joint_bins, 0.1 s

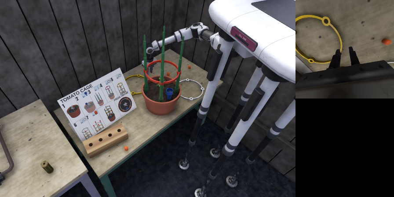R joints 9 79 -109 86 -100 71 67, 674 307 94, -2 0 -100, 24 -97 0, 27. Torso joints 682. Base. Camera -484 739 1153, 63 -23 -74, -34 -94 0

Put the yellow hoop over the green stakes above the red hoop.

124 126 128 121 128 126 126 62 128 128 128 128
